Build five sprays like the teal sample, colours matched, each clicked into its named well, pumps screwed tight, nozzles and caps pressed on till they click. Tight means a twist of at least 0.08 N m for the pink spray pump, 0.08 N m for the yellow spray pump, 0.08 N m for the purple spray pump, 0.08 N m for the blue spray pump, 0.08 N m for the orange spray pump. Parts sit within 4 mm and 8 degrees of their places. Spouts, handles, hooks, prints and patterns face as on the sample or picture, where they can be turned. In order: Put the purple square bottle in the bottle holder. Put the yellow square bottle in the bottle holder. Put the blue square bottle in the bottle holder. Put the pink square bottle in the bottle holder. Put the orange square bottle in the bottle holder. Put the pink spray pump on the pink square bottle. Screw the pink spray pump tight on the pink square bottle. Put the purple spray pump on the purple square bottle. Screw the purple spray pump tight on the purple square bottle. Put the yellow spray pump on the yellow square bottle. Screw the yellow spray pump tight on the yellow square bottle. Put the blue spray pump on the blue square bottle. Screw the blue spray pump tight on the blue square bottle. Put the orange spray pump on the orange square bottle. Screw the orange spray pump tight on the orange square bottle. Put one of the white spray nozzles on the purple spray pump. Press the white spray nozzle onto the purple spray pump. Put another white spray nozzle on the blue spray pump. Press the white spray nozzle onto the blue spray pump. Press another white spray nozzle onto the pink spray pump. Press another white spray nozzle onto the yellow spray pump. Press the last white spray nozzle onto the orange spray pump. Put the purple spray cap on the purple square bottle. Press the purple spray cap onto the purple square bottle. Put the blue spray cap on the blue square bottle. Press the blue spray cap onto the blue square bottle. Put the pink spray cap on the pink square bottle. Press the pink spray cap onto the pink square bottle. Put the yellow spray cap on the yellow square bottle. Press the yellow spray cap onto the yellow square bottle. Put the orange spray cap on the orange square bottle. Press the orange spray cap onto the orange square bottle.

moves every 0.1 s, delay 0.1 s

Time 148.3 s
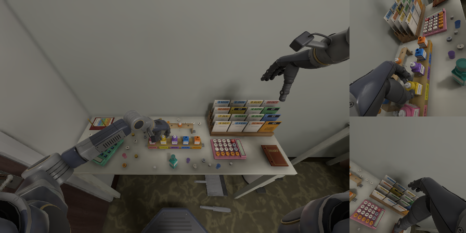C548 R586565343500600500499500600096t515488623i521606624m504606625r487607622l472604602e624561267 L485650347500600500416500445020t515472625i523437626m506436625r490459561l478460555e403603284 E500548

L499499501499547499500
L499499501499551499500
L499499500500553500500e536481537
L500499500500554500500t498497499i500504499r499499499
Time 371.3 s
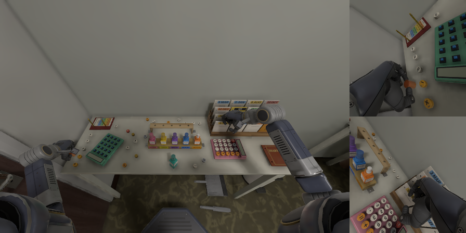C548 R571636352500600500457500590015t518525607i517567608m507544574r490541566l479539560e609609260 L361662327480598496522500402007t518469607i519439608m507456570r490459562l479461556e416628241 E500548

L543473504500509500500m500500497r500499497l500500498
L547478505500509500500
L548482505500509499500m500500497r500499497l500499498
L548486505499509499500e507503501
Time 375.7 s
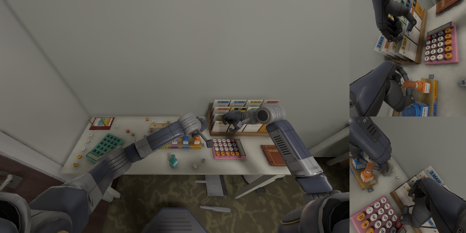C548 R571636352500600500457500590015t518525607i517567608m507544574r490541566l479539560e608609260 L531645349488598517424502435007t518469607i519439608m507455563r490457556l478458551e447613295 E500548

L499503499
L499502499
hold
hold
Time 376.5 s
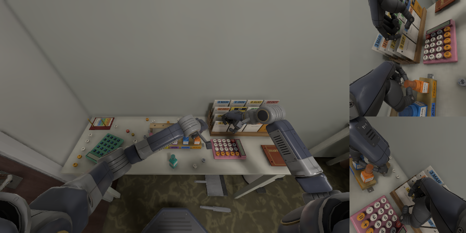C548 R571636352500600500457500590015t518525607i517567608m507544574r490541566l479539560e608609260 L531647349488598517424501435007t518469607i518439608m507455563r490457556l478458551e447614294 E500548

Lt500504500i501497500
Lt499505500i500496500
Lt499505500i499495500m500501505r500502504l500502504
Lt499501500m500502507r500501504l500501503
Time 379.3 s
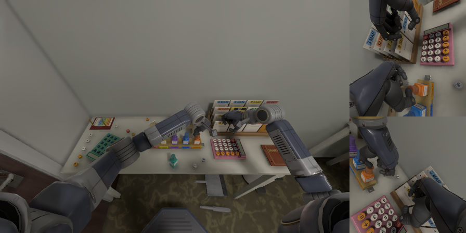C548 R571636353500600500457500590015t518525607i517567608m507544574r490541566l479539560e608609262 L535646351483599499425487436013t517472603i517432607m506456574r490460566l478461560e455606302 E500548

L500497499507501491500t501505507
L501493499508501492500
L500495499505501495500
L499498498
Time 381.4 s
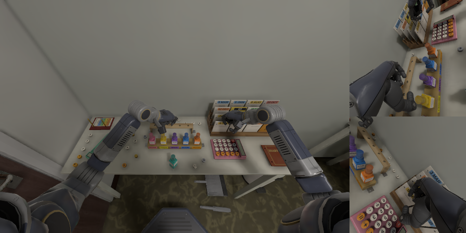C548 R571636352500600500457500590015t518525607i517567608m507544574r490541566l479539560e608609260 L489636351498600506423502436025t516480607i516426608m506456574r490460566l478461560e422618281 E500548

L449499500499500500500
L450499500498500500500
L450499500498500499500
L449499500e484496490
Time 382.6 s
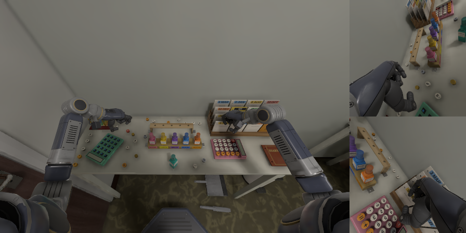C548 R571635352500600500457500590015t518525607i517567608m507544574r490541566l479539560e609608260 L431635352500600500423500436025t516480607i516426608m506456574r490460566l478461560e406616268 E500548

hold
hold
hold
hold
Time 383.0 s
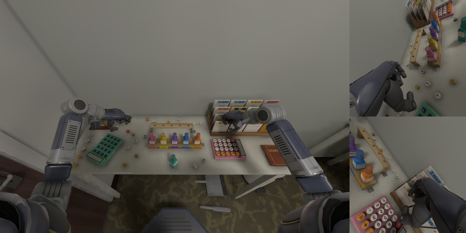C548 R571635352500600500457500590015t518525607i517567608m507544574r490541566l479539560e608608260 L431635352500600500423500436025t516480607i516426608m506456574r490460566l478461560e405616268 E500548

hold
hold
hold
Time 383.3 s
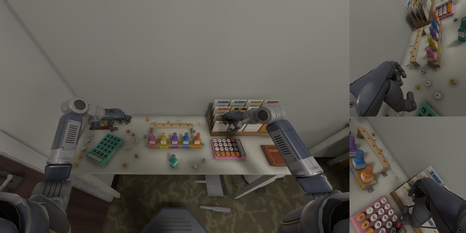C548 R571635352500600500457500590015t518525607i517567608m507544574r490541566l479539560e609608260 L431635352500600500423500436025t516480607i516426608m506456574r490460566l478461560e406616268 E500548

hold
L500500499
done
